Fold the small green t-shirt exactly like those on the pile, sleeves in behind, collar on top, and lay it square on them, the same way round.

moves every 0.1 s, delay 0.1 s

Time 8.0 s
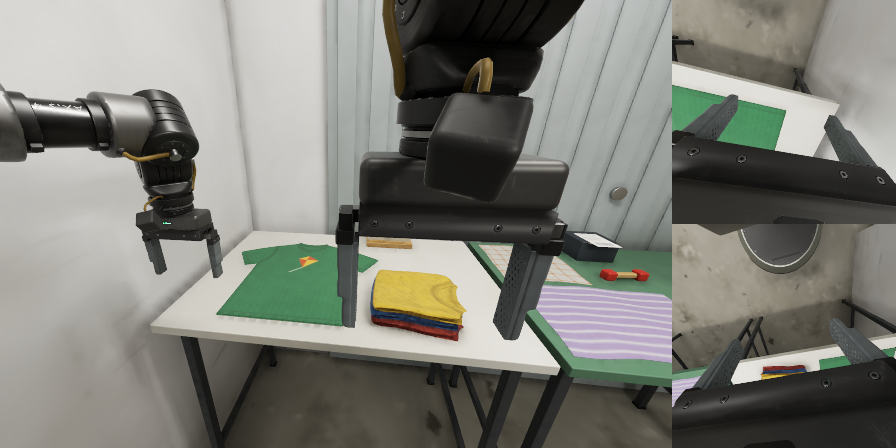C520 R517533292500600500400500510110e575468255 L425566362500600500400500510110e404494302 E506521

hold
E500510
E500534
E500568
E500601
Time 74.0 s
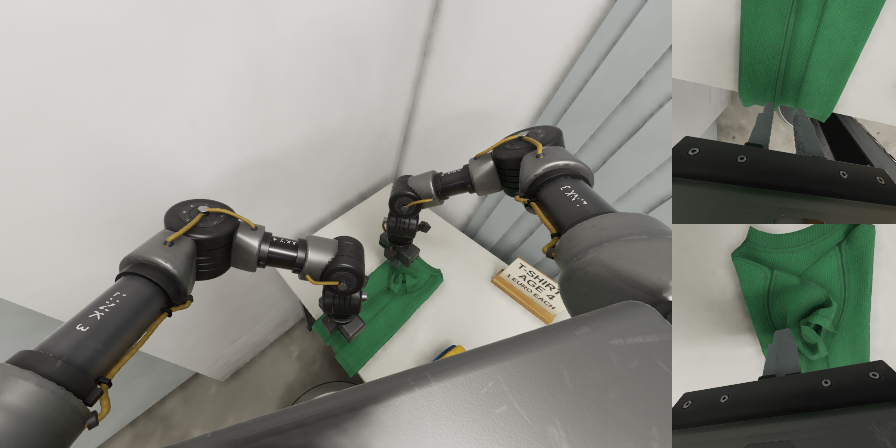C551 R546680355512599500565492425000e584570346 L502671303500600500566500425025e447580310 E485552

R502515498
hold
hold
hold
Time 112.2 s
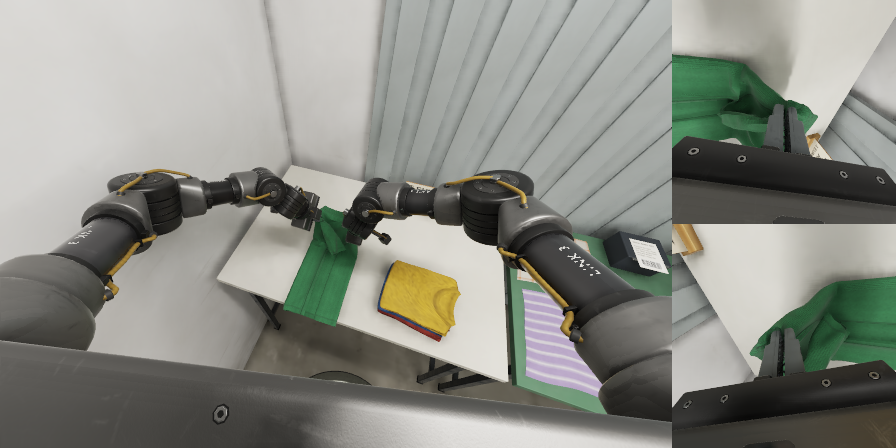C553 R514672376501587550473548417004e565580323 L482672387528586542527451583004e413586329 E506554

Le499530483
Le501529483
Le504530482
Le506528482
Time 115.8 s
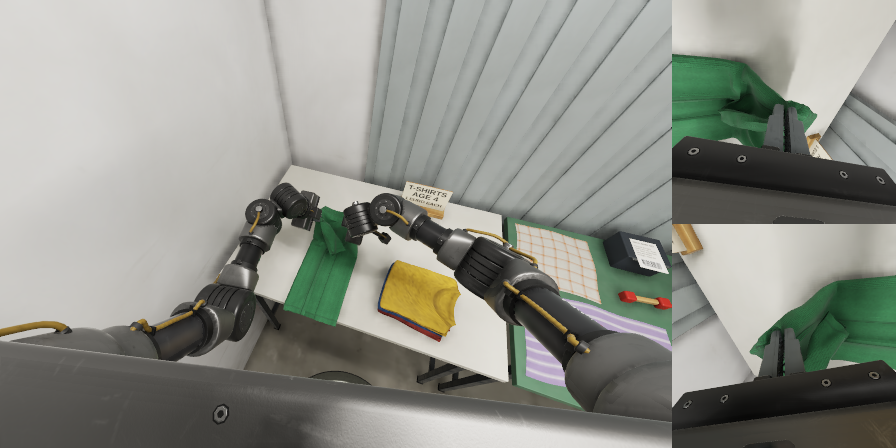C553 R514672376501587549473548416004e571606308 L482672387528587541527452583004e443629293 E506554

Re494524477
Re493522478
Re492519479
Re491517481
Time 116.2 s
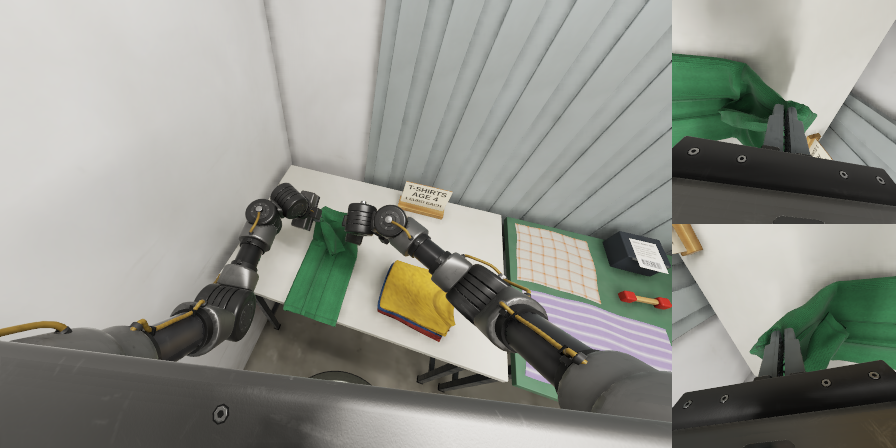C553 R514672376501587549473548416004e569617298 L482672387528587541527452583004e443629294 E506554

Re490515482
Re488513483
Re487511485
Re487509487
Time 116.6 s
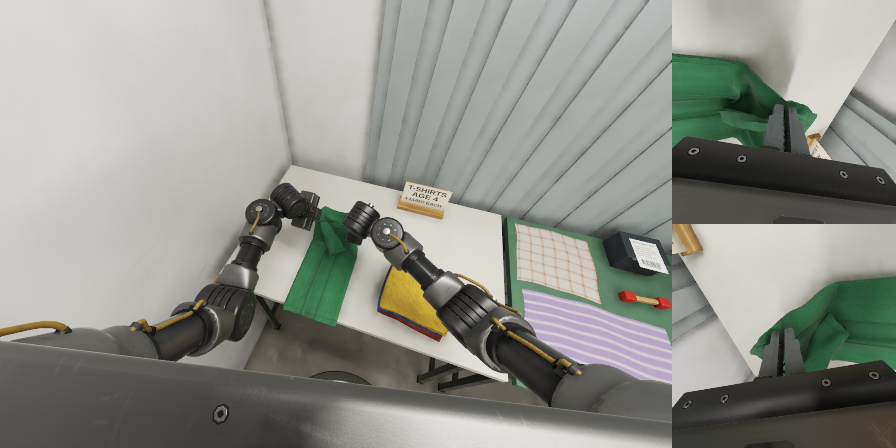C553 R514672376501587549473548416004e564623290 L482672387528587541527452583004e443629293 E506554

R500500500
hold
R501499500501500499500
R500500500
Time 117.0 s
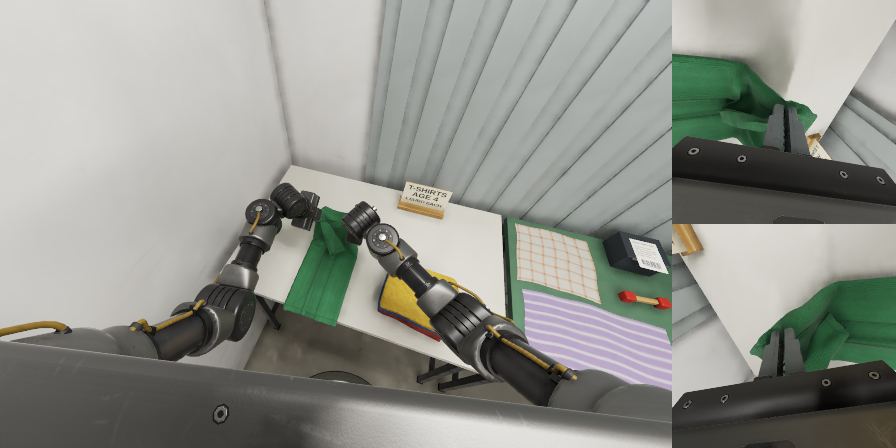C553 R514672376501587550473548417004e561626287 L482672387528587541527452583004e443629294 E506554

hold
hold
hold
B499500500
B490500502
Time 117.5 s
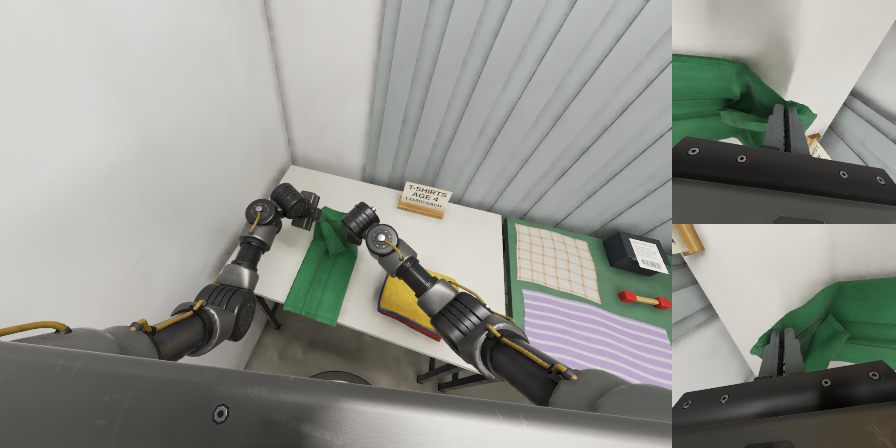C553 R514672376502587550473549417004e561625287 L482672387528587541527452583004e443629294 E506554

B476500506
L499498497 B460500510
B449499512
B443499514
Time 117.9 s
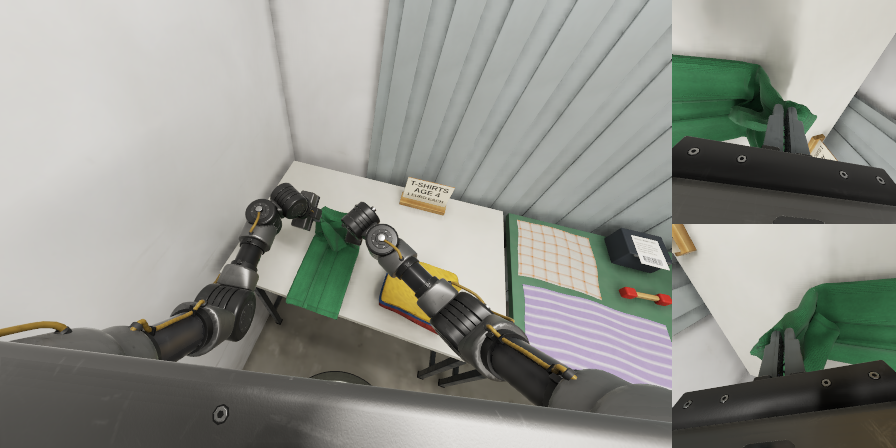C553 R514673375501587549473548416004e561625285 L482673386528587540527453584004e442628291 E506554

L499497496501500500500 B442499513
B446500511
B458500509
B472500507
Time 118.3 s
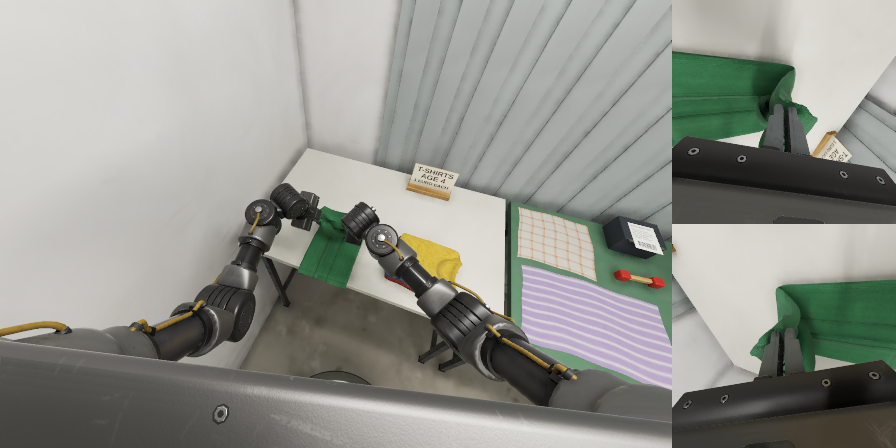C553 R514671377502586550473549417004e561626289 L482671387528586542527451583004e443629295 E506554

B487500504
hold
hold
L501501502
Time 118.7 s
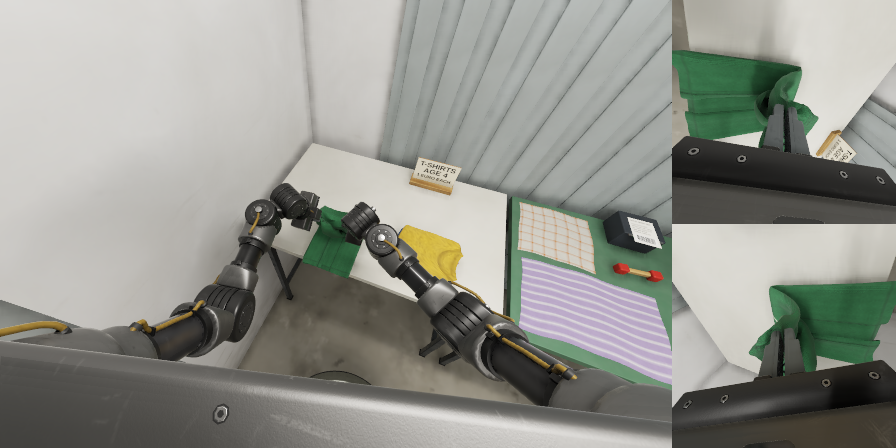C553 R514672376502586550473549417004e561625288 L482671387528586542527451583004e443629294 E506554

hold
hold
hold
hold
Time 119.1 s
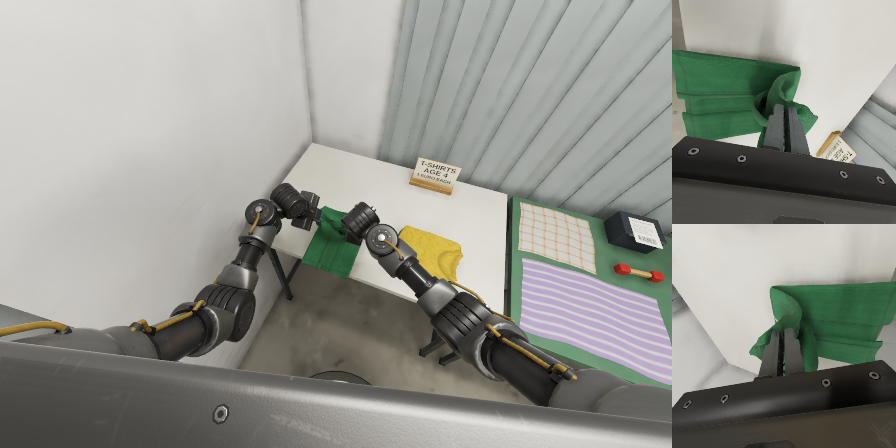C553 R514672376502586550473549417004e561625288 L482672387528587541527451583004e442629294 E506554

hold
hold
hold
hold
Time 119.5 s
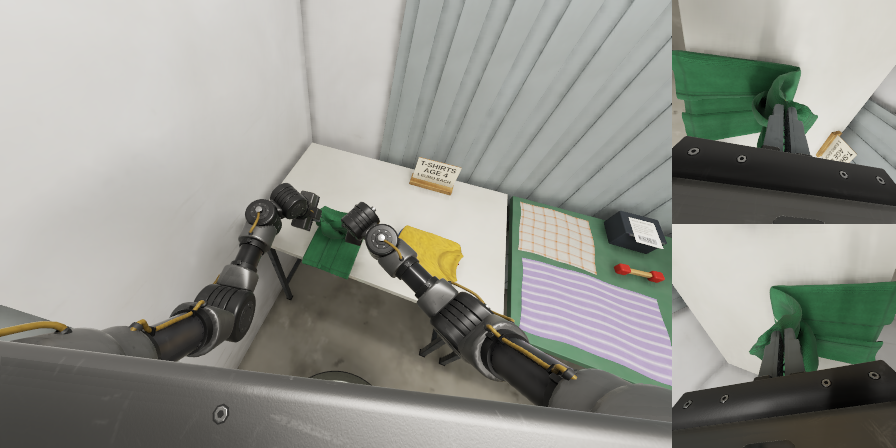C553 R514672376502587550473549417004e561625287 L482672387528587541527452583004e442629293 E506554

hold
R500500499502500500500 L500500499502500499500
R499500498504500499500 L499501498504501499500
R498501495507501498500 L498502496506501498500
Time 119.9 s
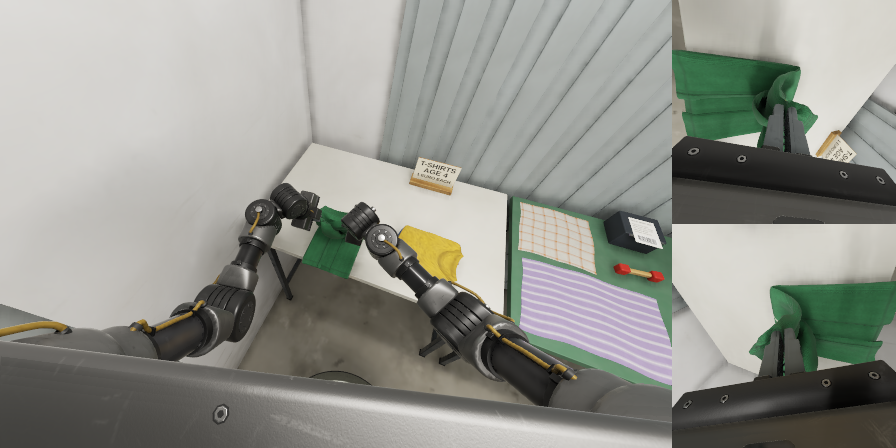C553 R514672376502586551473549417004e562626287 L482672387529586542527451583004e442629293 E506554

R498501494508501498500 L498501496508501497500
R497503492509500498500 L498503495509502496500
R497503493509500498500 L498503495509502496500
R497504493509501498500 L498505494509502497500
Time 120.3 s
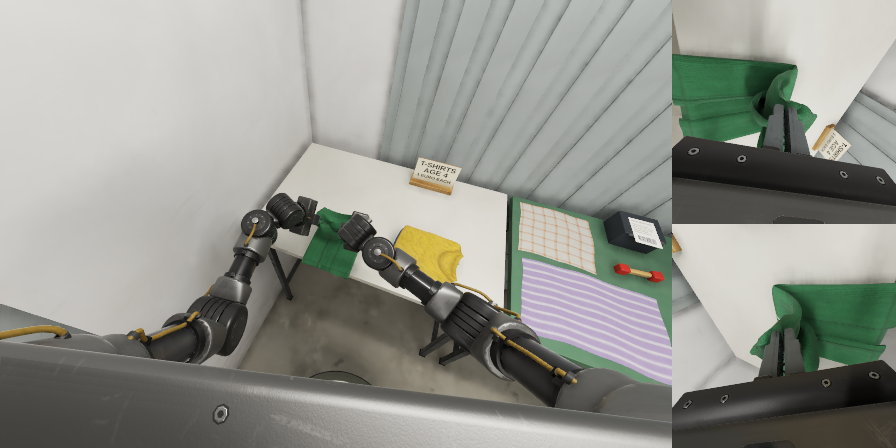C553 R513672374504580560474559423004e567625288 L482672385532580550527442577004e438632287 E506554

R498505493509501498500 L498505494509501497500
R497505492510500498500 L498505493509501496500
R498506492510500498500 L498505493509502496500
R497506492509500498500 L498506493509502497500
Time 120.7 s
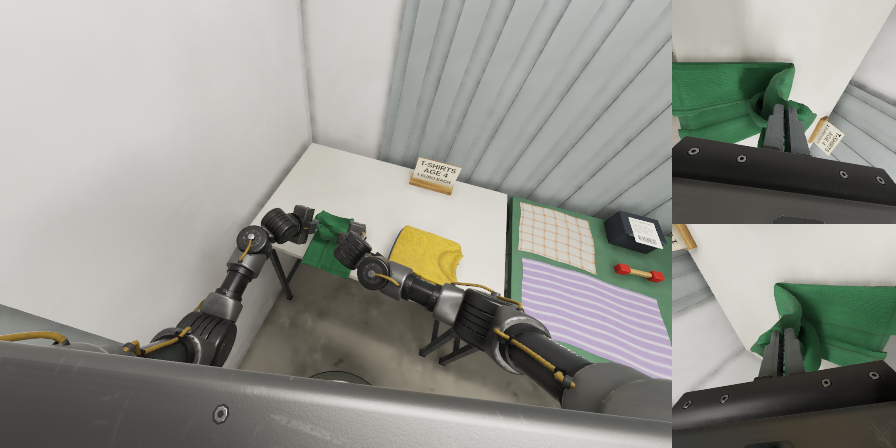C553 R512674371507571570475569432004e571623290 L481674383537572559525431568004e433636279 E506554

R497507492509501498500 L497506493509501497500
R496507492509500498500 L497507493509501496500
R497507492509499497500 L497508492509500496500
R497509491509499497500 L496509491510500496500
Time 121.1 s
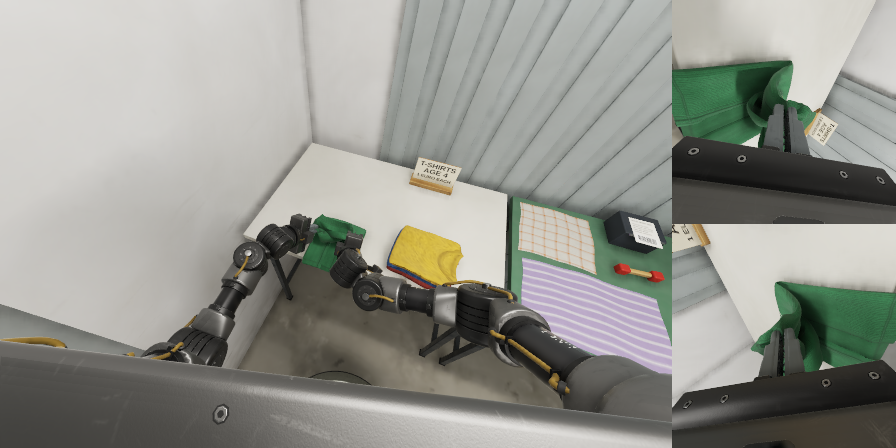C553 R511677367509561579477578442004e570622292 L480677380541562566523422559004e429638272 E506554

R497510491509499497500 L497510491510500496500
R497511491509499497500 L496511491509500497500
R497512491509498497500 L496512491509500497500
R496513491509498497500 L496513491509500496500
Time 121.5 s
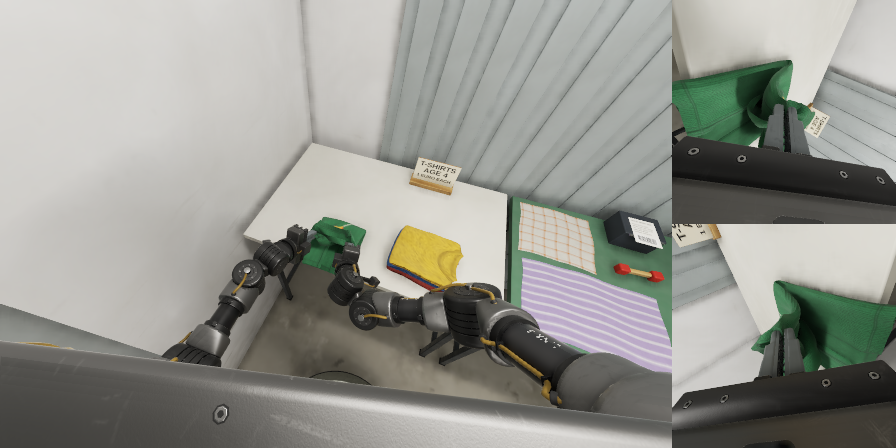C553 R510681364509550586481586452004e565622292 L479681376544551574519414548004e427640265 E506554

R496513491509499497500 L496513490508500496500
R497511492507499498500 L497511492507500497500
R498508494505499498500 L498508494505499498500
R499505496503500499500 L499505497503499499500
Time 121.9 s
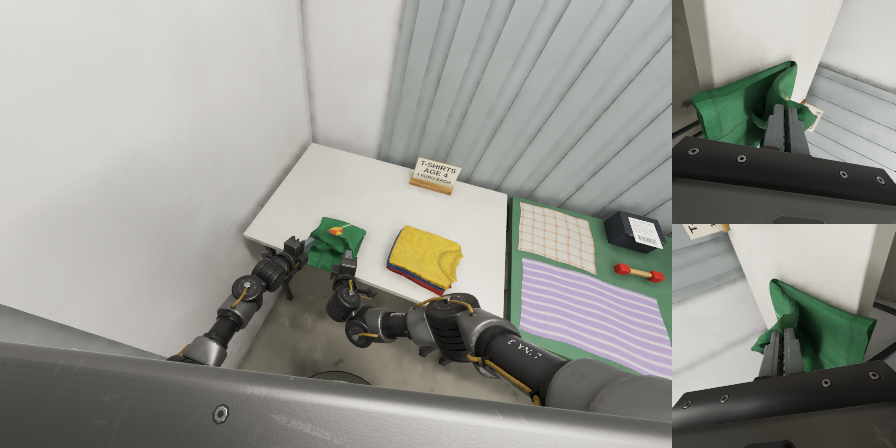C553 R508686361509539592485592462004e557625287 L477686373547540579515408537004e427640260 E506554

hold
hold
hold
hold
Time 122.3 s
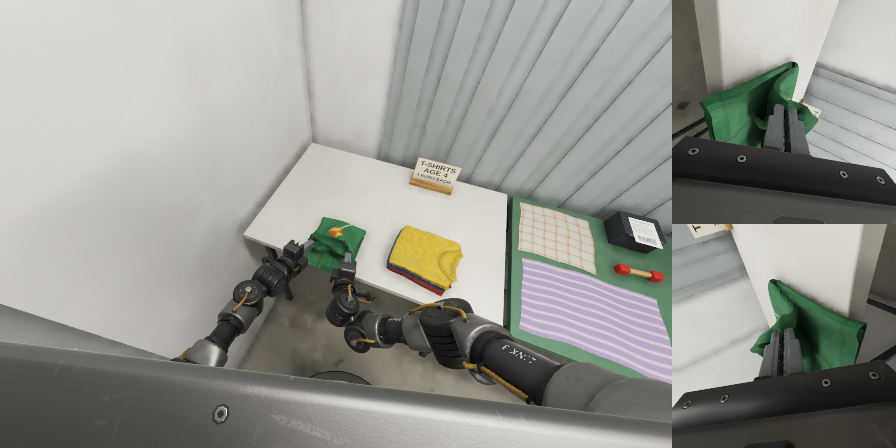C553 R508687360509536593486593465004e554626285 L477688372546537580514407535004e427641259 E506554

hold
hold
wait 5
R500501499501499500500 L500501499501500499500
R500503498 L500503498
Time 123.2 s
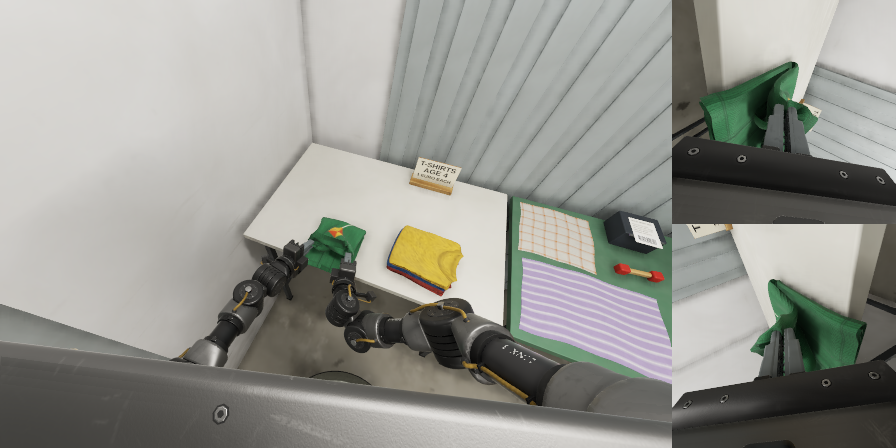C553 R508687360509536593486593465004e555626285 L477687372546537580514407535004e427641259 E506554

R499505497502499500500 L499506497502500499500
R499506496503498499500 L498506497503500499500
R499507496503498499500 L498508496503500499500
R499508496503498500500 L498508496502500499500
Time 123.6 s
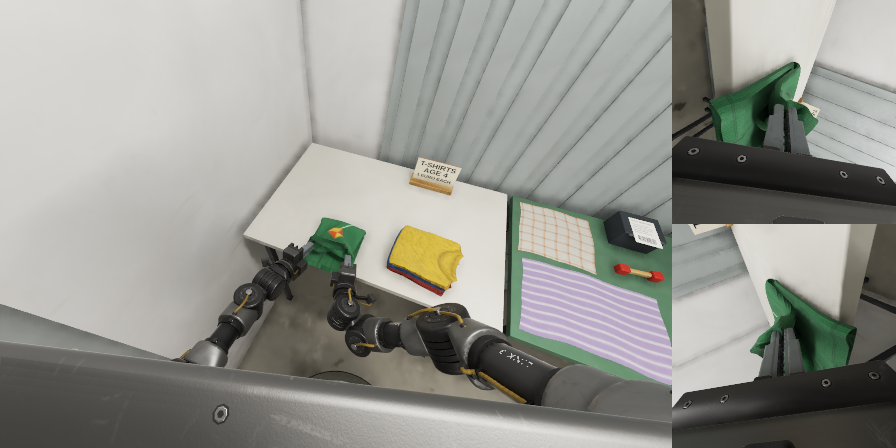C553 R508690358507533594488594468004e553627283 L476690371547534582513406532004e427641259 E506554

R500509496503498500500 L499509496502500499500
R500508496 L499508497
R500507497501499500500 L499507498
R500505498501499500500 L499505499501500500500
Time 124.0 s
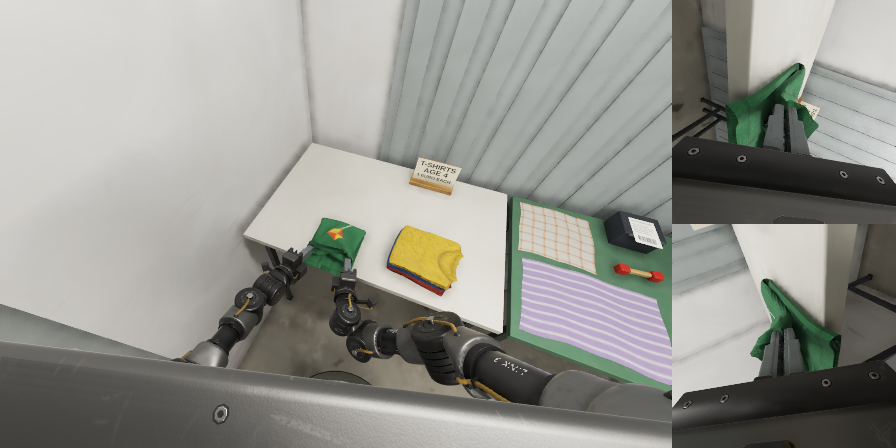C553 R508693357505530595488595470004e550629279 L476693369547532582511405530004e427641259 E506554

R500503499
hold
hold
L500500499
hold
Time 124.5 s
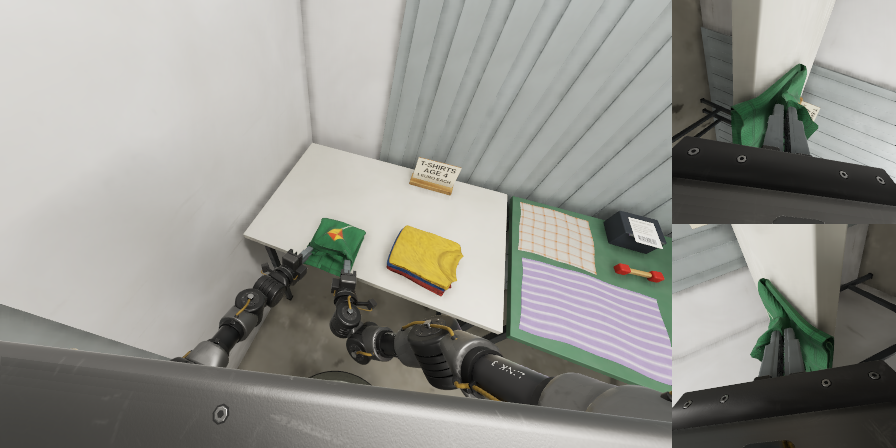C553 R507694356505529595489595471004e549630277 L476694369547531583511405529004e427641259 E506554

hold
R500499500500500500513 L500500500500500500513
hold
R500499499 L500499500
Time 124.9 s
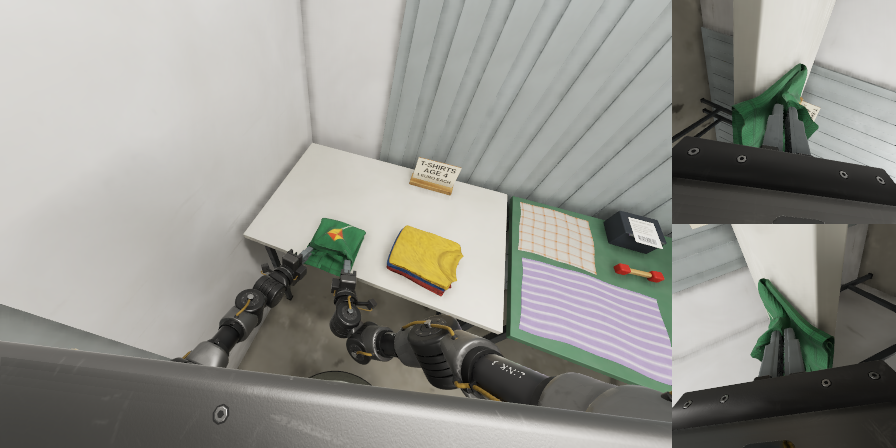C553 R507694356505530595488595471011e549630278 L476694369547531583511405529012e427641259 E506554

hold
L500499499
R500499497 L499499497
R499499494 L497499495
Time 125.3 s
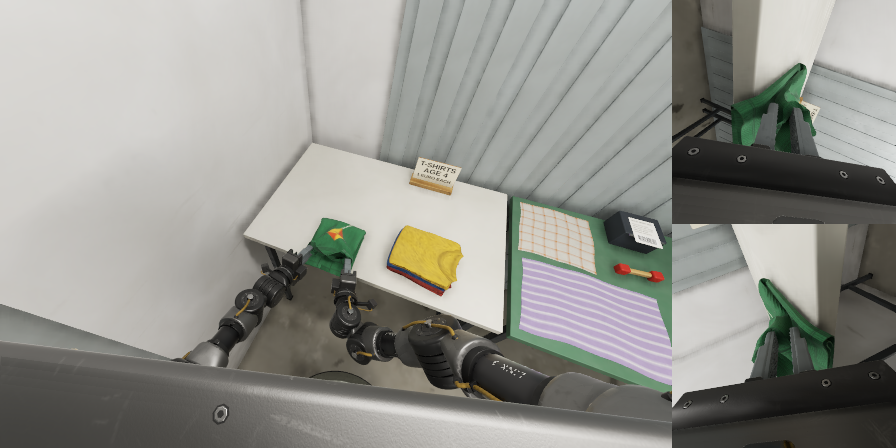C553 R508694356505529595489595471017e549630278 L476694369547531583511405529017e427641259 E506554

R498498490 L495498491
R497497487500499500500 L494497487
R497497484 L493497485
R496498484500499500500 L493498486
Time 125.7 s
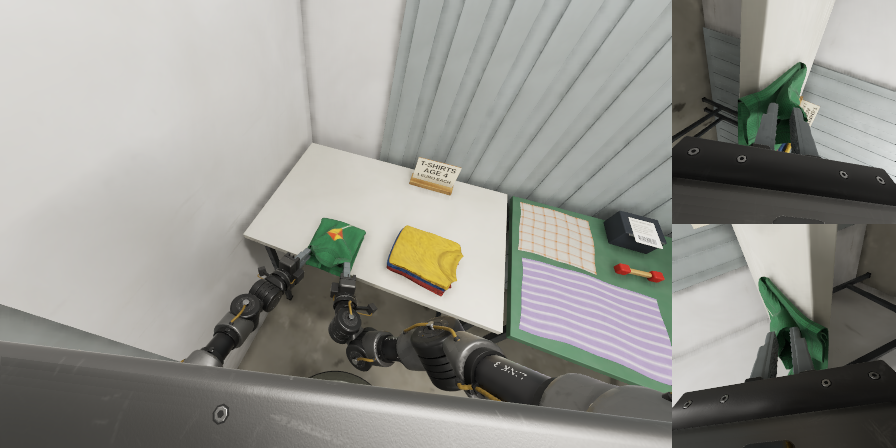C553 R507693352504530595489595471017e551630277 L474693365547531582512405529017e425641255 E506554

R496499485500499501500 L493499486
R496500485501499501500 L493500486
R496500485501499500500 L493500486e497500486
R496500485500498500500e500505488 L494500486
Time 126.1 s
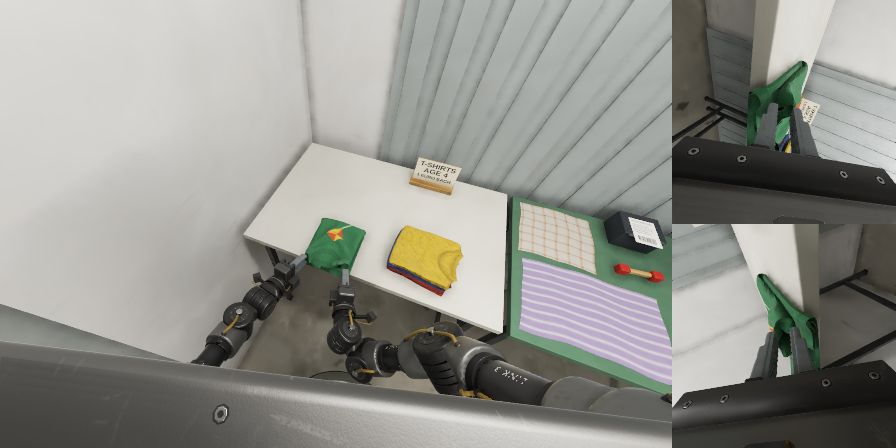C553 R505693345502529596488595471017e551631275 L471693359547531582512405529017e422641249 E506554

R497500485e501507486 L494500486
R497501485501499501500 L494501486
R497501487501499501500 L495501489
R498500491 L496501492
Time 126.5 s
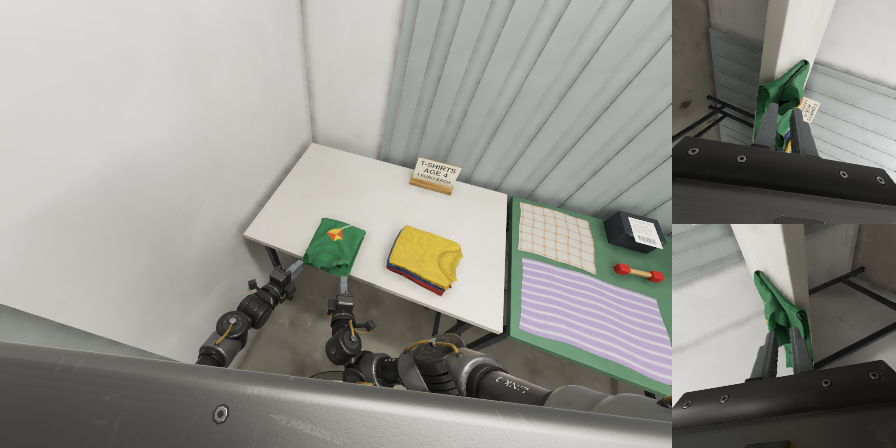C553 R504693339500529596488595471017e551634270 L468693353547531582512405529017e421641243 E506554

R499501495 L498500496
hold
hold
hold
R501498503499500500525 L500499502500500500525
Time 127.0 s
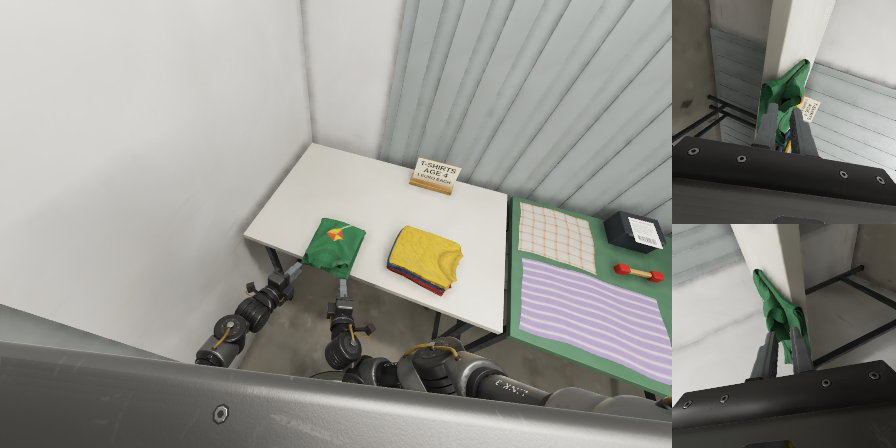C553 R503693338500529596488595471017e551634268 L467693352547531583511405529017e420640241 E506554

R502497505 L501497504
R503495509498501500500 L503495507499500500500
R503494511497501501500 L504494508498500501500
R503494514497502501500 L504494510
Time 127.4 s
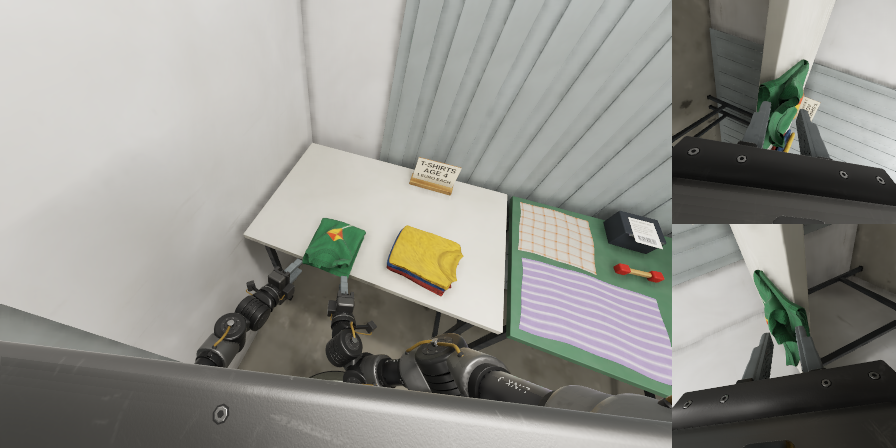C553 R504692339500531595488595470037e553634271 L468692353547531582511405529041e420641242 E506554

R503496513497502501500 L504495510
R502497513 L504497510499500500500
R503498513498501500500 L504499510
R503499513 L505499511499500500500
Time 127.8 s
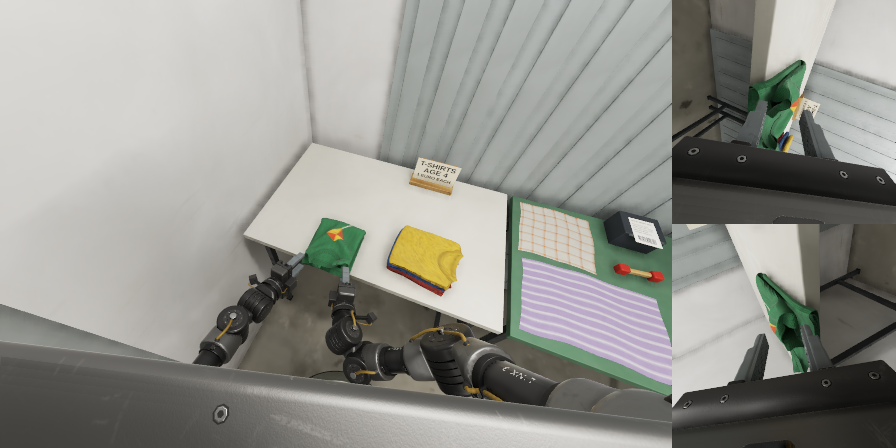C553 R505690345502534594486593466042e555632275 L469690357547533582512406531042e421641245 E506554

R502500514499500500500 L506499510
R502500514 L506500510
R501500513 L506501511
R501500513 L506501511
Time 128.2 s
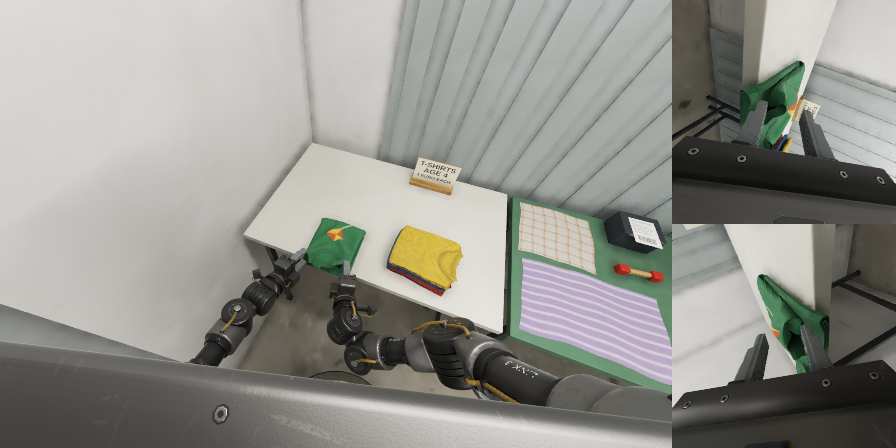C553 R506690350503536593486593465042e556631278 L471690362547534582512406532042e423641249 E506554

R500501514 L506501511
R501501515 L506501511
R500502514 L507502511
R501502514 L507502512
